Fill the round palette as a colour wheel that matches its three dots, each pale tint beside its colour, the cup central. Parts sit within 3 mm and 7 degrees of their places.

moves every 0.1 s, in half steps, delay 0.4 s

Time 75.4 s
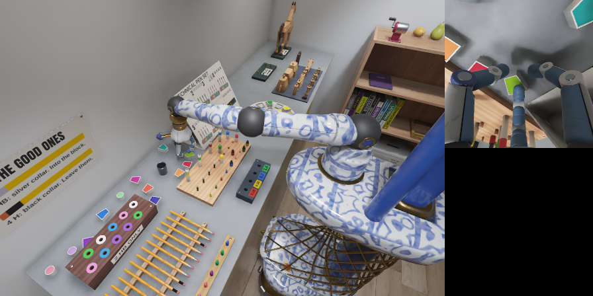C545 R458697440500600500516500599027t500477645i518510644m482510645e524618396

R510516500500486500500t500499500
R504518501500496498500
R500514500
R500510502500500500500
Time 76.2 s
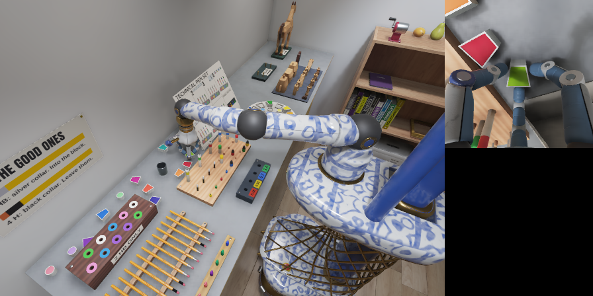C545 R464701440500600500484500599036t500474646i522513647m478513646e524616390

Rt500505500i495497500m504498500
hold
Rt500505500i495497500m504497500
Rt500501500i498499499m501499500
Rt500504498i494497497m505497498
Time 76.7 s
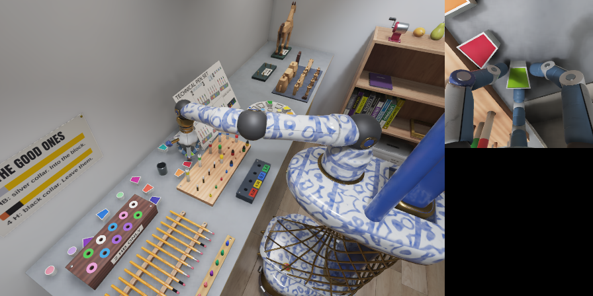C545 R464701440500600500484500599036t500474646i522513647m478513646e524616390

Rt500507497i490494495m509495496
R500490500i491495496
R500474500
R505450503
R513426507m507496497
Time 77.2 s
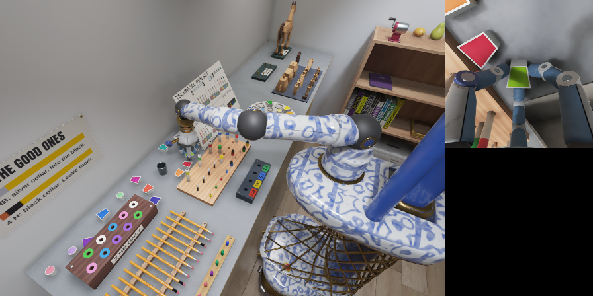C545 R464701440500600500485500599029t500477647i519511647m480512647e524616390

R530412520500498500500e509444488
R555410536500496500500e511440488
R576424551500494500500e514440495
R593446565500494498500e515446506
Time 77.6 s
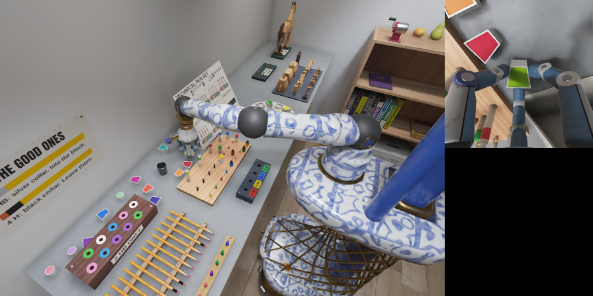C545 R465696441500600500485500599028t500478646i518511647m481511646e524612389

R602470574500494498500e514456520
R603486578500494498500e511468529
R602496580500492498500i493494497e507480539
R604506582500492498500e507486549
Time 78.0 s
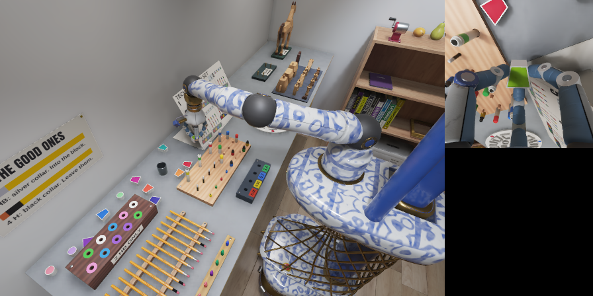C545 R476677448499600500482500598028t500478646i518511647m481511646e527599386

R601512584500494498500e507492557
R599514583500494498500e509496564
R599514583500492498500e512500569
R597514585502492499500e515504574
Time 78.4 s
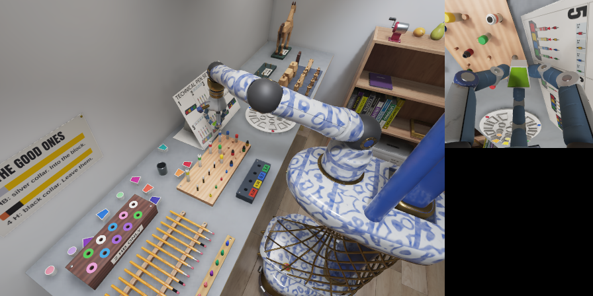C545 R498673464499600500477500597028t500478646i518511647m481511646e530591392

R595514584502492499500e519506576
R595514584500492500500e524510582
R597516587500494500500e529516585
R597518587502494499500e535518586
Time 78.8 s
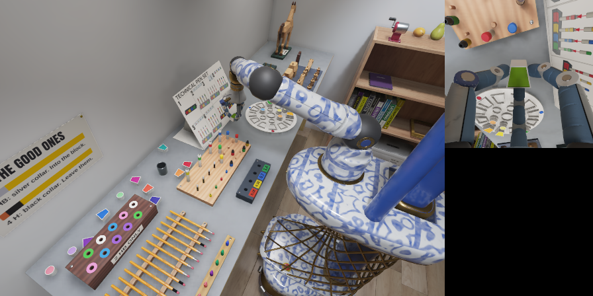C545 R520676483500600499471501596028t500478646i519511647m481511646e532589406

R595516584502492500500e542520584
R595516584502492500500e549526588
R597518587502494500500e556530585
R597516587502494500500e564532583
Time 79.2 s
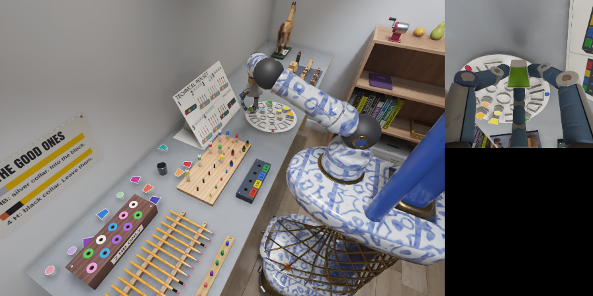C545 R541679502500600499466501594028t500478646i519511647m481511646e538592425

R592516581502494500500
R587518574502496500500
R575522563502496499500
R556530548
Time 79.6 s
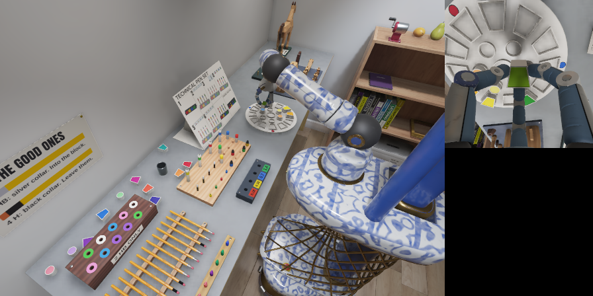C545 R562683521500600499461501592028t500478646i519511647m481511646e549597444

R534532531
R515530514
R503522503
hold
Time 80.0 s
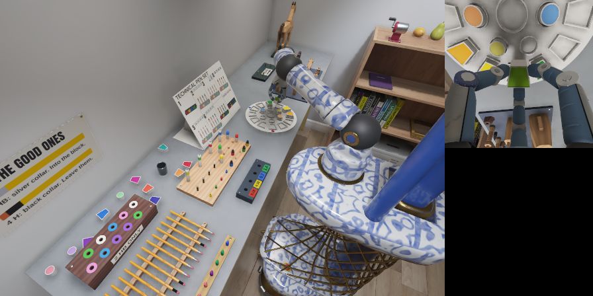C545 R581688537500600499457501590028t500478646i519511647m481511646e565605460

hold
hold
R500500500
hold
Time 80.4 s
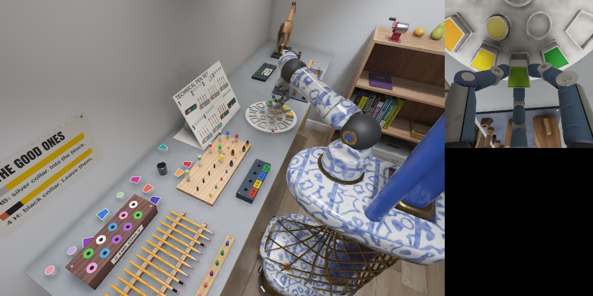C545 R586694541500600500457500590028t500478646i519511647m481511646e570610464

R498504500500498500500
R496508499500496500500
R498514500500496500500e498514501
R500516500
R500514500
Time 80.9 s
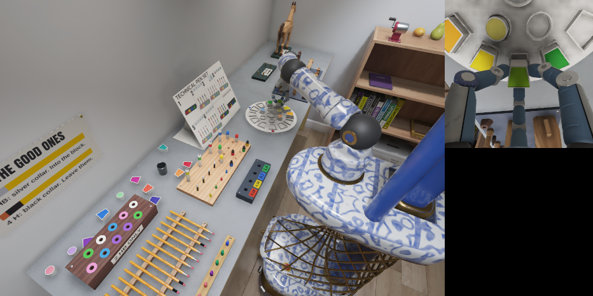C545 R586695541500600500457500590028t500478646i519511647m481511646e570610464

R500510500
hold
hold
hold
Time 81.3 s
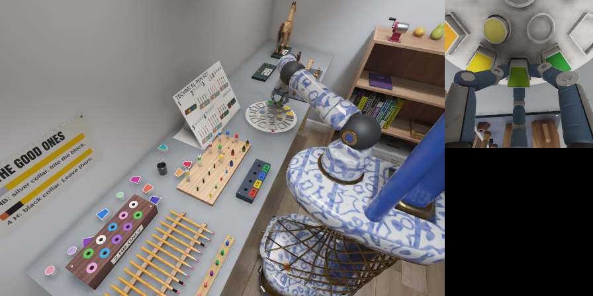C545 R586697541501600500455500589027t500478646i519511647m481511646e569613464

Rt500505498i494496497m505497498
Rt500502499i498499499m502499499
Rt500499500i501500500m499500500
Rt500499500i501501500m499501500
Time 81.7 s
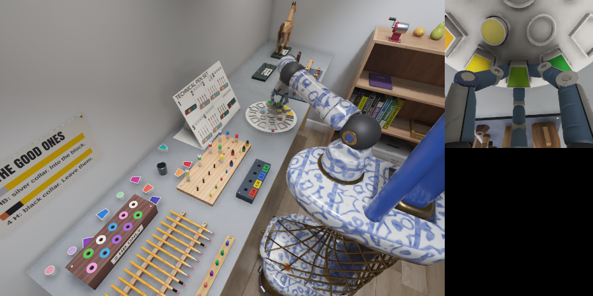C545 R585699541500600500455500589027t500478646i519510647m482511646e569613465

Rt500498500i502501500m498501500
Rt500498500i502501500m498501500
Rt500498500i503501500m498501500
R500500500i503502500
R500496500t500499500i502502500m499501500
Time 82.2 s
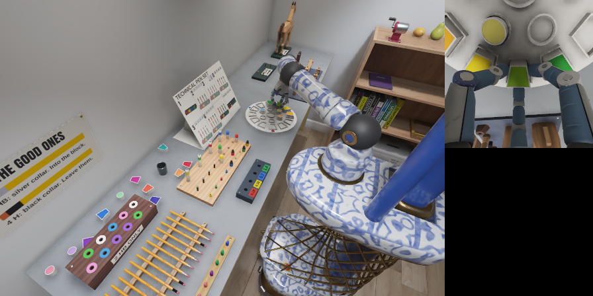C545 R586699541500600500455500589030t500476647i520511647m480511646e570613465

R500478500m499501500
R500456500
R500438500
R500428500
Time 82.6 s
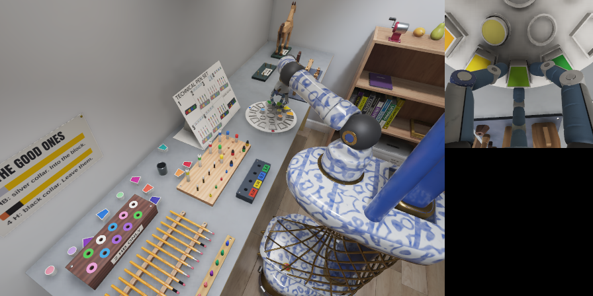C545 R585699541500600500455500589035t500474647i523512647m478513646e569613465

R500436500e499470494
R500452500e499482496
R500476500
hold
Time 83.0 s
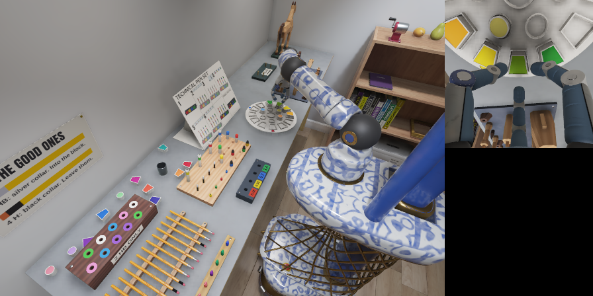C545 R585688541500600500455500589037t500474647i524514647m477513646e569608464

hold
hold
B501502500
B504508500
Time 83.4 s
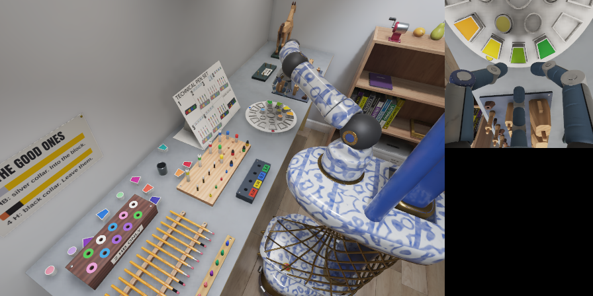C545 R586680541500600500455500589037t500474647i524514647m477513646e569603463

R499498498 B509517500
B514527500
B519535500
B523542500
B526548499
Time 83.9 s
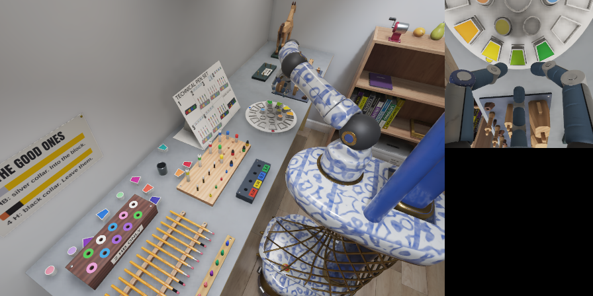C545 R584680540500600500455500589037t500474647i524514647m477513646e568603462

B528553499
B530556500
B531558500
B531558499
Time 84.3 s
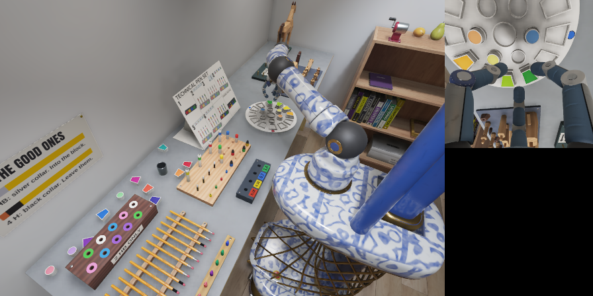C545 R568680529500600500455500589037t500474647i524514647m477513646e554603452

B531558499
B530556500
B528553500
B525547500
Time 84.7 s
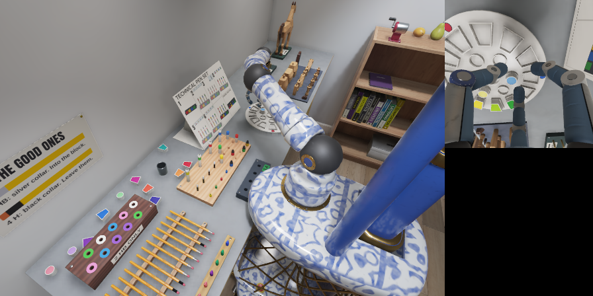C545 R544680514500600500455500589037t500474647i524514647m477513646e531603437

B522541499
B518533499
B513525500
B509516500
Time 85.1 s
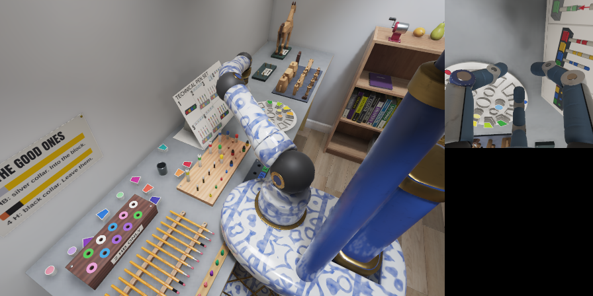C545 R522680499501600500455500589037t500474647i524514647m477513646e508603422

B504507500
hold
hold
hold
